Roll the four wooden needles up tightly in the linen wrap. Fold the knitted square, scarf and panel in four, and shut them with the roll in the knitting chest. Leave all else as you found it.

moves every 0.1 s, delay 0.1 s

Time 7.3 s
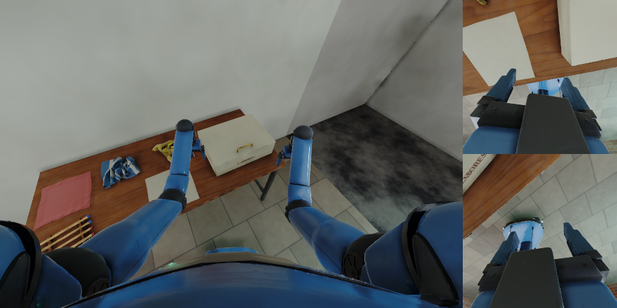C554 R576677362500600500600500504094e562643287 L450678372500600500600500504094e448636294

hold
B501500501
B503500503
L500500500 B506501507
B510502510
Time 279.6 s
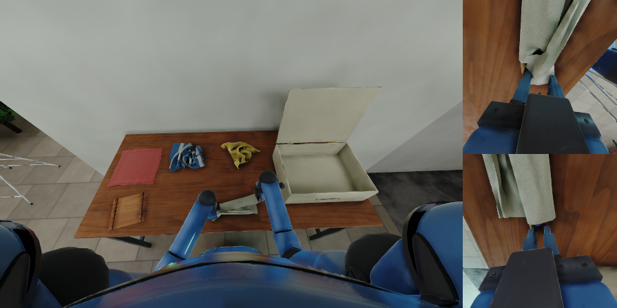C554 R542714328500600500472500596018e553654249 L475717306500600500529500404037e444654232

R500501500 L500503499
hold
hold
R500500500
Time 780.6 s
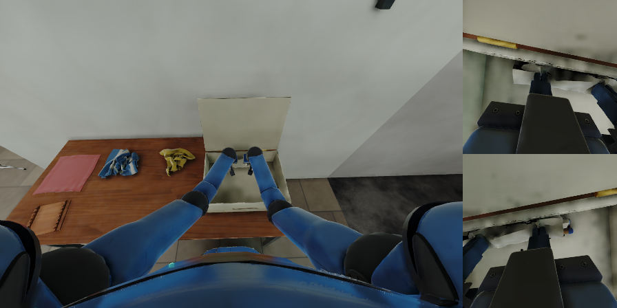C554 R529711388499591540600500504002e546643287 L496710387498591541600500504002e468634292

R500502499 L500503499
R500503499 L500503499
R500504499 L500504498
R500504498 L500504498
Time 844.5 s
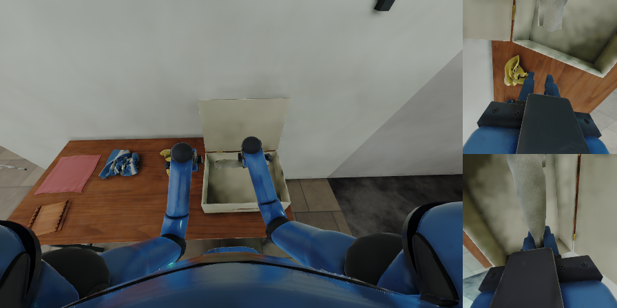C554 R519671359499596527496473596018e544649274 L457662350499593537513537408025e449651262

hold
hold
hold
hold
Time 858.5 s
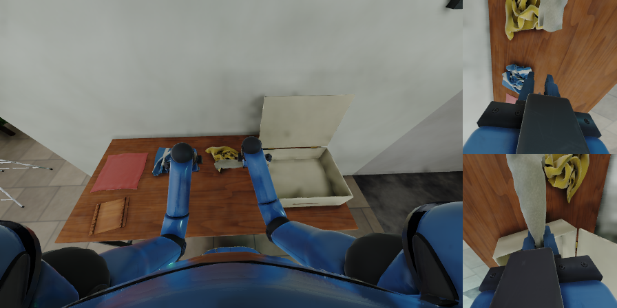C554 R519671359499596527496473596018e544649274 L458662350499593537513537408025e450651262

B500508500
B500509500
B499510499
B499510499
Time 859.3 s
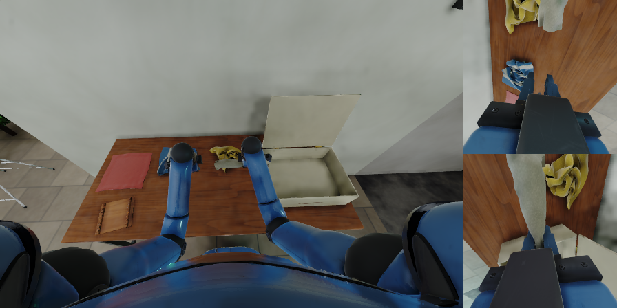C554 R519671358499596527496473596018e544649274 L458662350499593537513537408025e450651262

B500510500
B499510500
B499510500
B500510500
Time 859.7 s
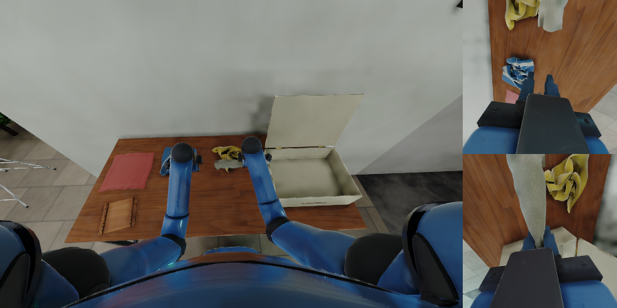C554 R519671358499596527496473596018e544649274 L458662350499593537513537408025e449651262

B500509500
B500508500
B499507500
B500506499
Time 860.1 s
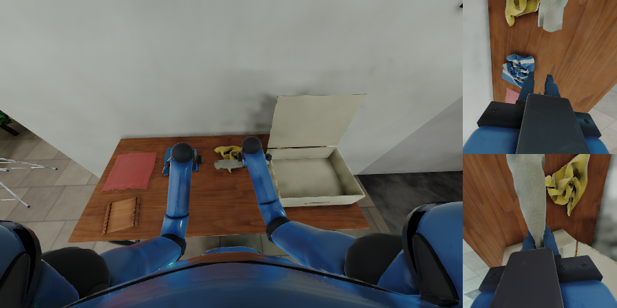C554 R519672358499596527496473596018e544649274 L458662350499593537513537408025e450651262

B500505499
B500505500
B499504500
hold
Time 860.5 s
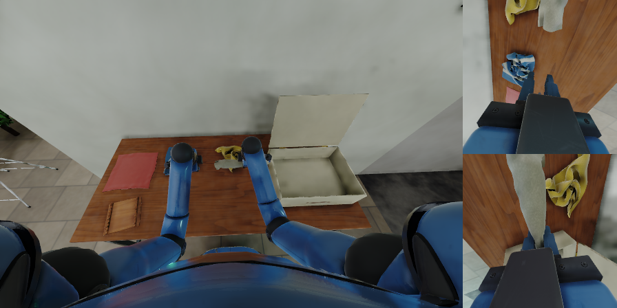C554 R519671358499596527496473596018e544649274 L458662350499593537513537408025e449651262

B500501500
hold
hold
hold
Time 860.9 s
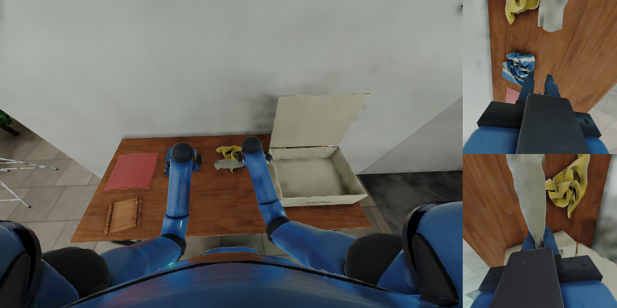C554 R519671358499596527496473596018e544649274 L458662350499593537513537408025e449651262

hold
hold
hold
hold
R500501500 L500501500
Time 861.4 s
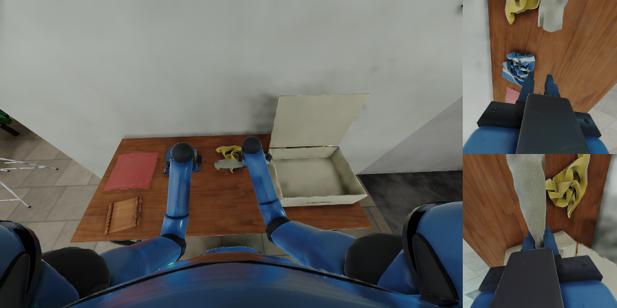C554 R519671358499596527496473596018e544649274 L458662350499593537513537408025e450651262

R500507500e500507500 L500507500e500507500
R500515499e500516500 L500515500e500516500
R500521499e500521500 L500521500e500521500
R500522500e500521500 L500522500e500521499
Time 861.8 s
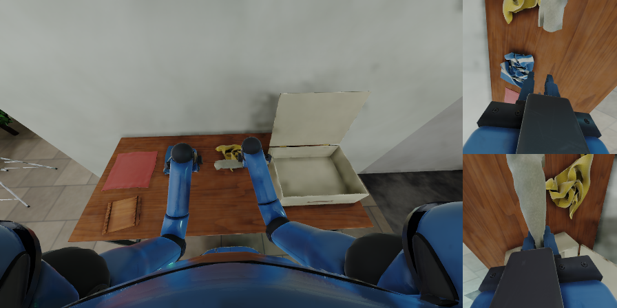C554 R519672358499596527496473596018e544649274 L458663350499593537513537408025e449651262

R500520500e500520500 L500520500e500520500
R500513500e500517502 L500514500e500517502
R500505500
L500500499
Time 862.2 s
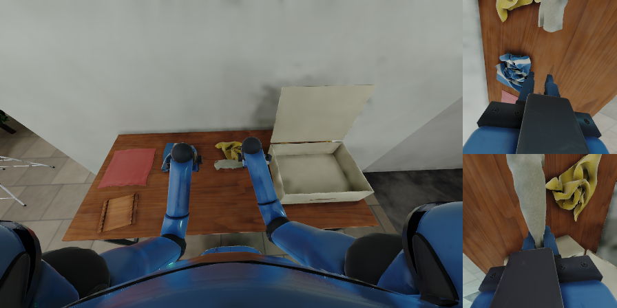C554 R519671358499596527496473596018e544649274 L458662350499593537513537408025e449651262

hold
hold
hold
hold
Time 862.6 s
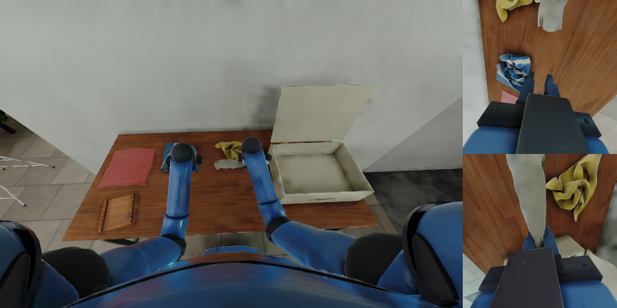C554 R519672359499596527496473596018e544649274 L458662350499593537513537408025e449651262

hold
hold
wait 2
R498501497 L497503498499500499500
R495503494499500500500 L493506496498501498500
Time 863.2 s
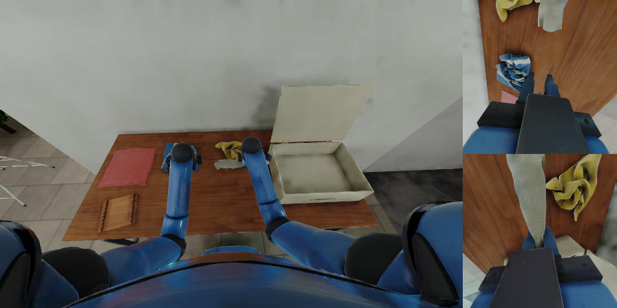C554 R519672358499596527496473596018e544649274 L457663350500593537513536408025e449652261

R491505491498500500500 L488509494497502496500
R488507488498500500500 L484512493497502495500
R486508486498499500500 L481514492496502494500
R485508485497499500500 L481516490495503494500
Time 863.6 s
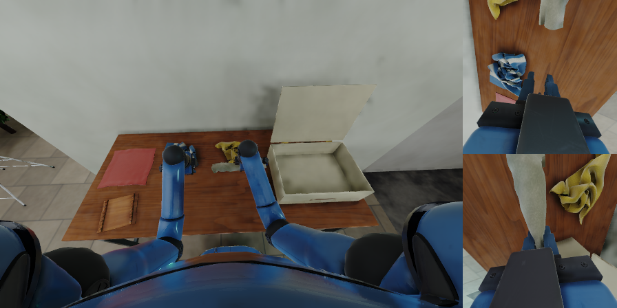C554 R514675353499597524496476597018e543649271 L451668347508595532512531406025e446652259

R484509485497499500500 L480516490495503494500
R485510485497500500500 L480516490495502494500
R486510485496500500500 L481516490495502493500
R486511484496500500500 L482517489495503493500
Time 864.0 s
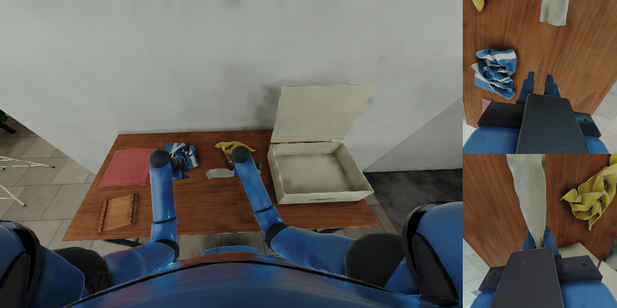C554 R508679348499598520496480598018e542650269 L443674343517595525511523403025e444653257

R487512484496499500500 L484519488494503493500
R488513484496499500500 L488521486494503492500
R491514484495500500500 L493522486495502490500
R492516484494500500500 L497524485495502490500
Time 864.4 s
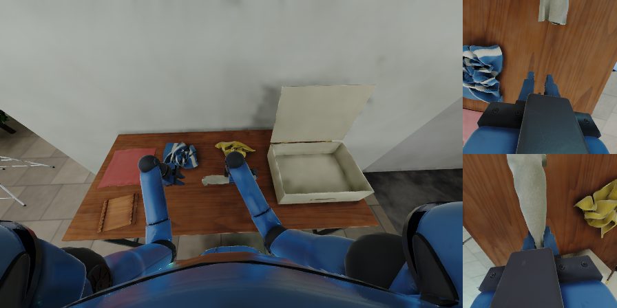C554 R502685340500599513495487599018e541651266 L437684337532594515509513401025e441653255

R493517485494500500500 L500524485495503490500
R493516485494500500500 L501523485495503490500
R494515486494500500500 L501521486495502491500
R494513487495500500500 L500519488496501492500
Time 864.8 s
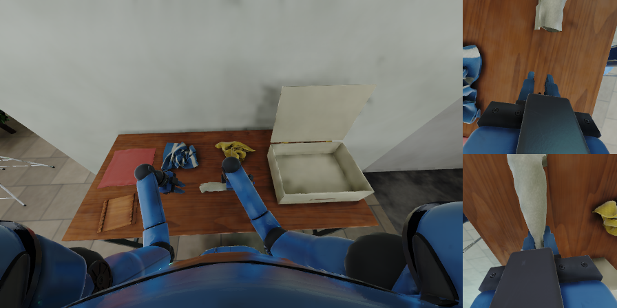C554 R499693333500600504495496600018e541651265 L437695330546588506506504400025e440653253

R496510490497500500500 L500514490497501493500
R497507493498500500500 L500510493498501495500
L501505496499501498500
R500500499
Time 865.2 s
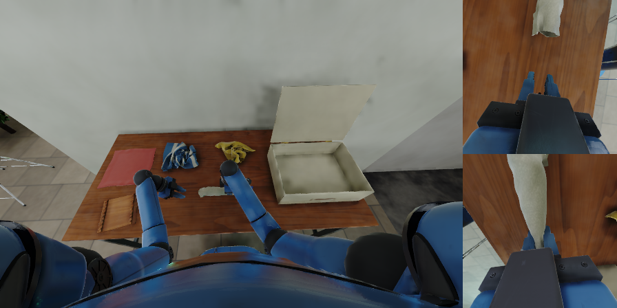C554 R498696330500600500495500600018e541651264 L437699327553585503505500400025e440653253

hold
R500500500
hold
hold
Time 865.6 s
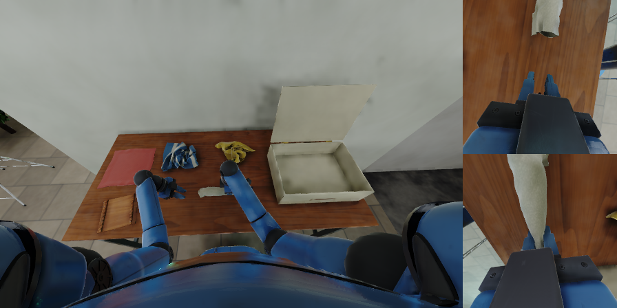C554 R498696330500600500495500600018e541651264 L437699327553585503505500400025e440653253

hold
hold
hold
hold
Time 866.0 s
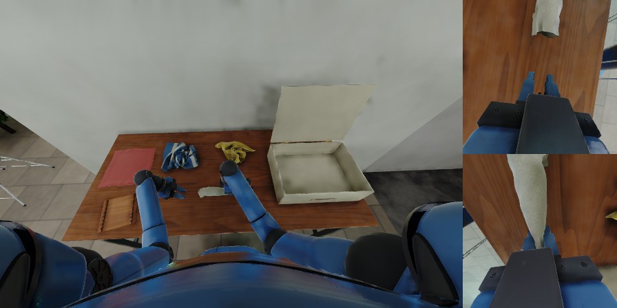C554 R498696330500600501495499600018e541651264 L437699327553585503505500400025e440653253

hold
hold
hold
hold
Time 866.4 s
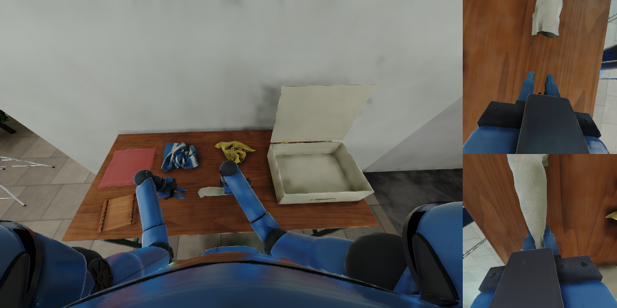C554 R498696330500600501495499600018e541651264 L437699327553585503505500400025e440653253

hold
hold
hold
hold
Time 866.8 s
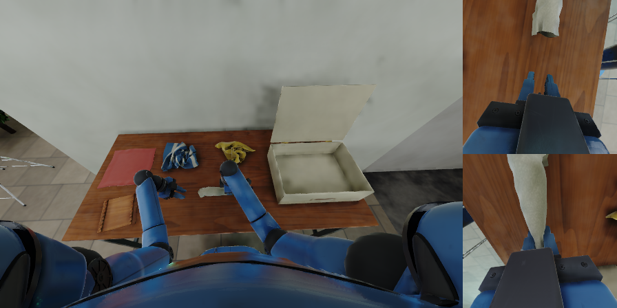C554 R498696330500600501495499600018e541651264 L437699327553585503505500400025e440653253

hold
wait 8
R500500502
R500502505
R500503508
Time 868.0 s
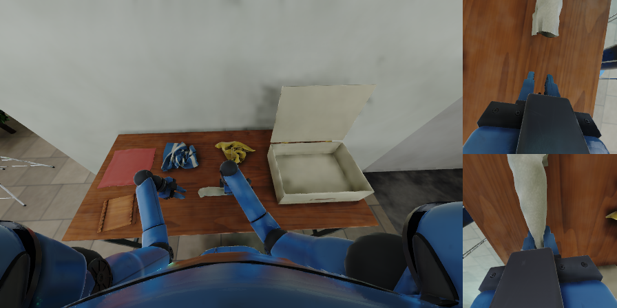C554 R498697331500600501495499600018e541651264 L437699327553585503505500400025e440653253

R500504511
R499505513
R499505513
R499505514
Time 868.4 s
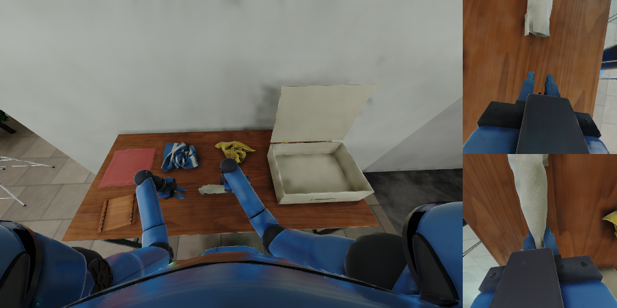C554 R498699336500600500495500600018e539650269 L437699327553585503505500400025e440653253

R500506514
R500507513501500500500
R500510511503500500500
R500512507506500500500
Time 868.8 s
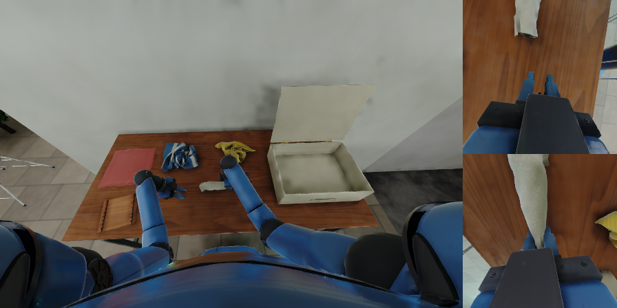C554 R498702342500600501495499600018e538648272 L437699327553585503505500400025e440653253

R500513503508500500500
R500512498509500501500
R500511494509499501500
R500508491510499500500
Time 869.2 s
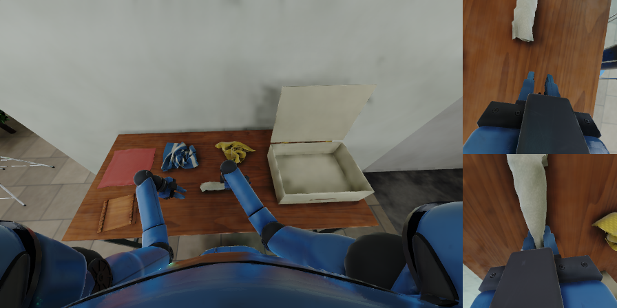C554 R498707343500599511495489599018e540650268 L437699327553585503505500400025e440653253

R501506489509500500500
R501505487508500501500
R501504487508500501500
R500502487507500500500
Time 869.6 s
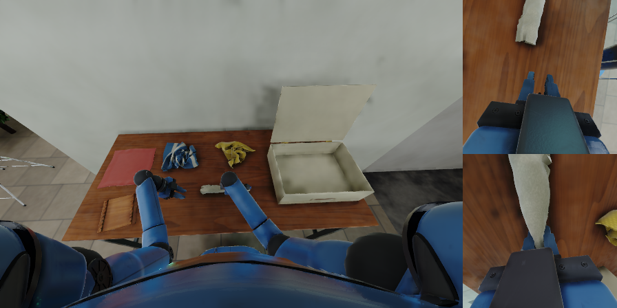C554 R498711338499597524495476597018e544653258 L437699327553585503505500400025e440653253

R500501489505500500500
R500501491504500500500
R501501493503500500510
R501500495501500500508
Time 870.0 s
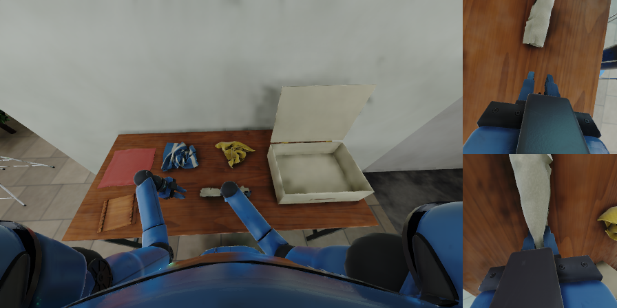C554 R498711333499594534495466594018e549654251 L437699327553585503505500400025e440653253

R500499497500500500515
R500498498
R500498498500500500512
R500498498
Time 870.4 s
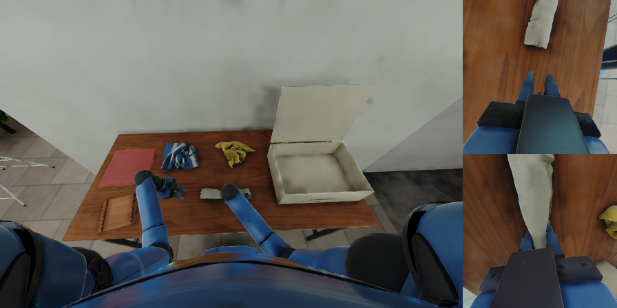C554 R498711332499594534495466594036e550654250 L437699327553585503505500400025e440653253

R500498498500500500506
R500498497
R500498497500500500507
hold
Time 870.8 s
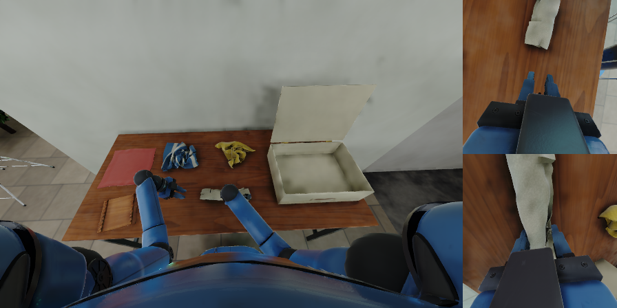C554 R498710331499594534495466594053e550654249 L437699327553585503505500400025e440653253

R501499498500500500507
R501498497
R500498497500500500507
R500499497
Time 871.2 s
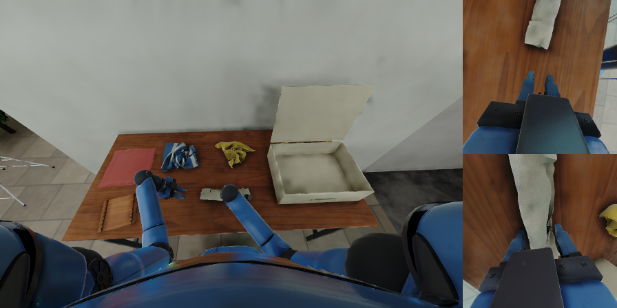C554 R498709330498594534495466594067e551654248 L437699327553585503505500400025e440653253

R500498497
R500495497
R500491497500500500503
R500487496
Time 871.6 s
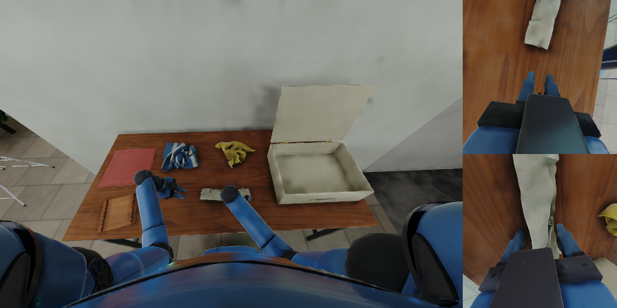C554 R498708328498594534495465594071e551654247 L437699327553585503505500400025e440653253

R502485495499500500494
R507485500496500500500
R512486506493500500486
R514489511492500500500
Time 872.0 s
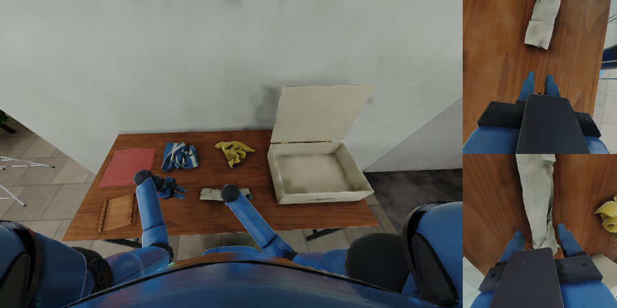C554 R500701328498595531495469595058e551654249 L437699327553585503505500400025e440653253

R515493513491500499492
R516494513491500499500
R516493513491500500491
R516493513491500500500
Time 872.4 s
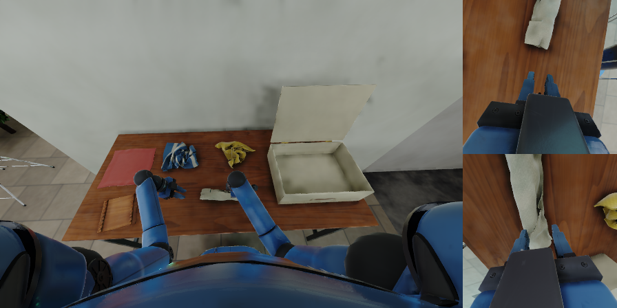C554 R507698333499598518495482598042e547653256 L437699327553585503505500400025e440653253

R516493513492500499494
R515494512492500499500
R513495510493500499496
R510495508494500499500
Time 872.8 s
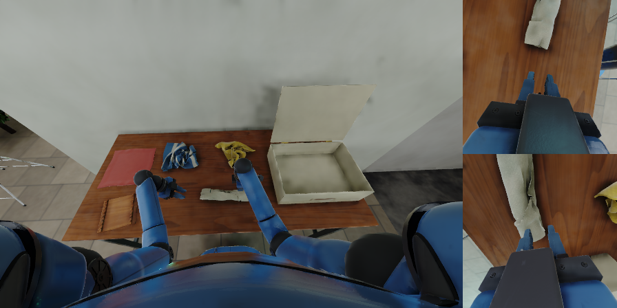C554 R514695339499600505495495600030e545652265 L437699327553585503505500400025e440653253

R507496506496500500500
R504498503
hold
hold
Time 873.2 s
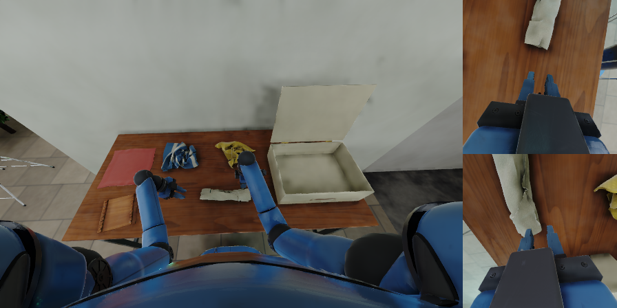C554 R516694341499600500495500600030e545651268 L437699327553585503505500400025e440653253

hold
R500500500
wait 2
R500500500 L502499502500500502500
R499501501 L504498505500500504500
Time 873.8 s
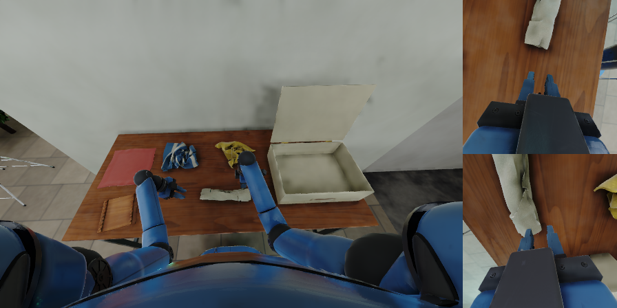C554 R516694341500600500495500600030e545651268 L437699327552586503505500400025e440653253

R499502502 L508498508499500507500
R499502503 L510497511499500509500
R499502503 L511496513500500511500
R498502503 L512496514500500512500
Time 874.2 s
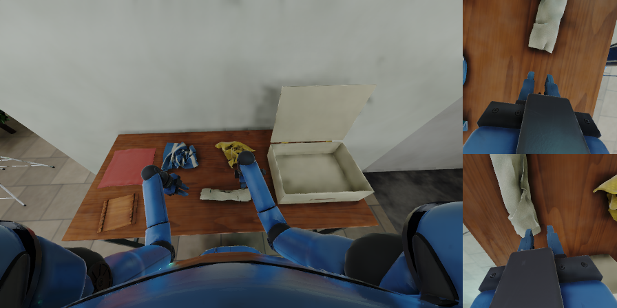C554 R516695342500600500495500600030e545650269 L441698332540592502505500400025e442653255

R498502503 L513496514500500512500
R498502503500500500497 L514496512500500511500
R498502503500500500497 L516498511499500510500
R498502503 L517500510499500510500
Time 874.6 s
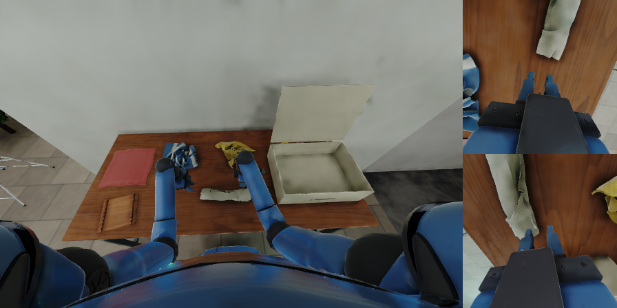C554 R515696343500600500495500600030e544650270 L447697337526597501505500400025e443652258

R499503503 L518501509500500509500
R499503503 L518502507500500508500
R498502503 L518503506500500507500
R498502503 L518502506500500507500
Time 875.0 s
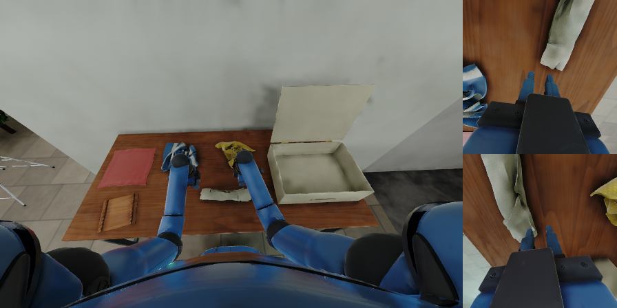C554 R514698345500600500495500600027e543650271 L455698341511599501505500400025e447652262

R499502503 L517502506500500507500
R499502503 L515502506500500506500
R499501502 L512501505500500505500
R499501501 L508500503500500503500
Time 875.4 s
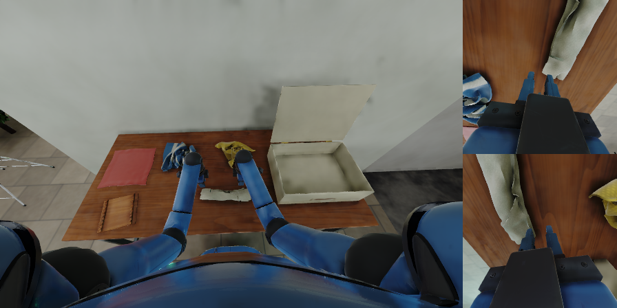C554 R514699346500600500495500600027e543649272 L462699344501600500505500400025e450651265

R499500501 L504500501
hold
L500500500500500500500
hold
hold
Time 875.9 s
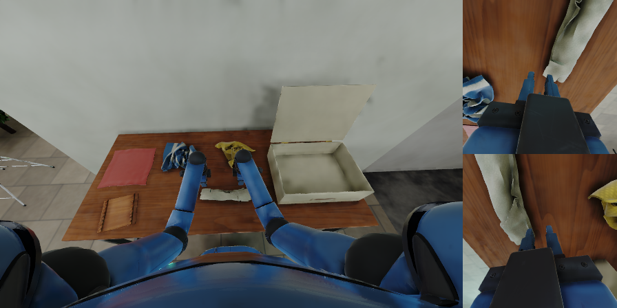C554 R513699347500600500495500600027e543649273 L463699344500600500505500400025e451650266

R501501498 L500502498500500500497
R502503495 L499504496500500500489
R502504493 L499507494
R502505492500500500497 L499509493500500500482
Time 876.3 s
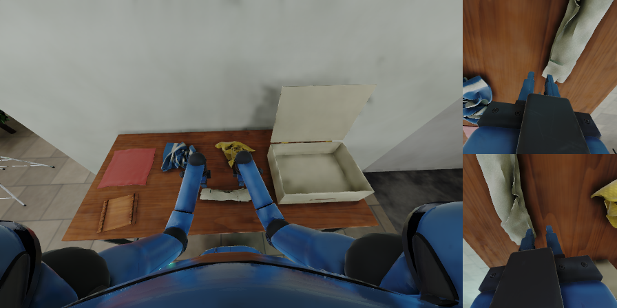C554 R514700345500600500495500600027e544650271 L463701343500600500505500400014e450651264

R503507490 L499511492
R504508490 L499512492500500500495
R503510492 L499513493
R502512494 L500514496
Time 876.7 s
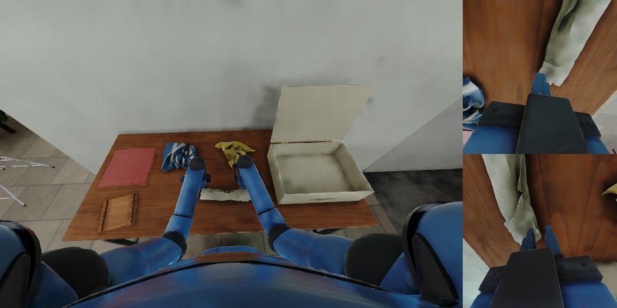C554 R515704341500600500495500600024e545651267 L462706339500600500505500400000e450652261

R500512497 L500513498
R500511499 L500512499
R500508501 L500509500
R500506500500500500493 L500507500
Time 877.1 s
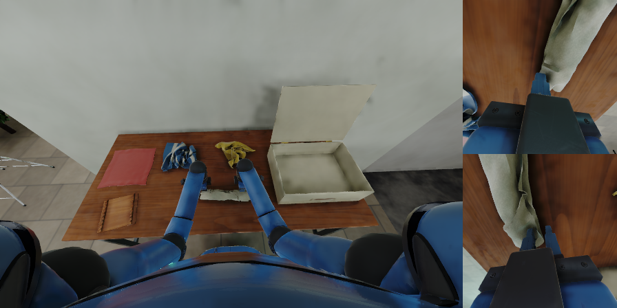C554 R516708340500600500495500600024e545651266 L462712339500600500505500400000e450652260

L500505500
R500501500500500500486 L500504500
R500500500
R500499499 L500501500
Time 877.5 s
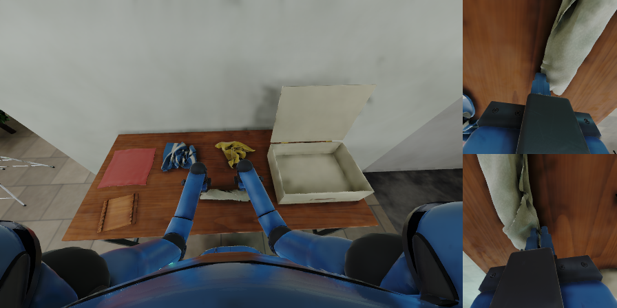C554 R515709340500600500495500600009e545651266 L462713339500600500505500400000e450652260

R500499499500500500495
R500500499500500500495 L500501499
R500500499
hold
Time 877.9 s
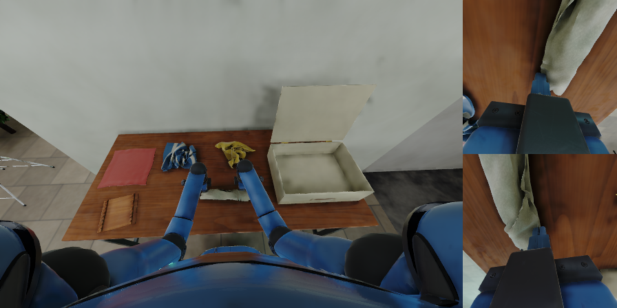C554 R515709340500600500495500600002e545651266 L462713339500600500505500400000e450652260

hold
hold
hold
hold
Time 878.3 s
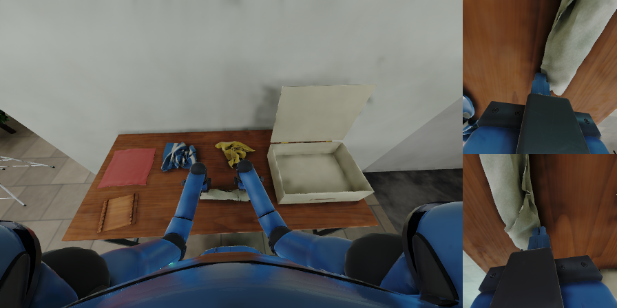C554 R515709340500600500495500600002e545651266 L462713339500600500505500400000e450652260

hold
hold
hold
hold
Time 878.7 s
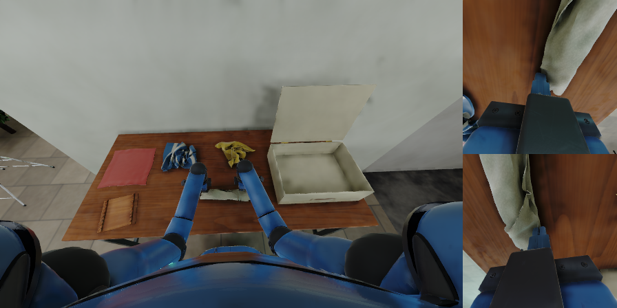C554 R515709340500600500495500600002e545651266 L462713339500600500505500400000e450652260

hold
hold
hold
hold
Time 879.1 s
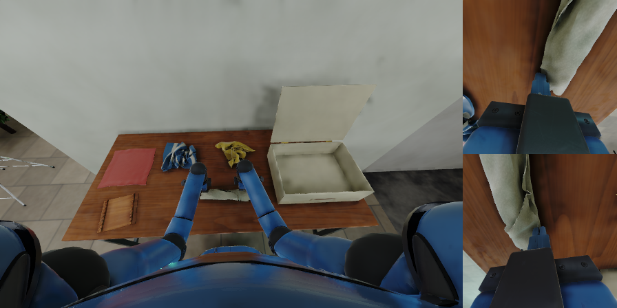C554 R515709340500600500495500600002e545651266 L462713339500600500505500400000e450652260

hold
hold
hold
hold
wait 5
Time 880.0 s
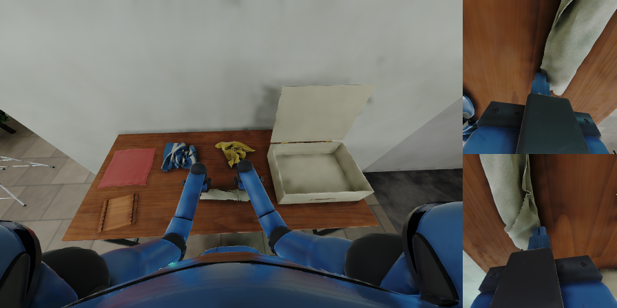C554 R515709340500600500495500600002e545651266 L462713339500600500505500400000e450652260

hold
hold
hold
hold
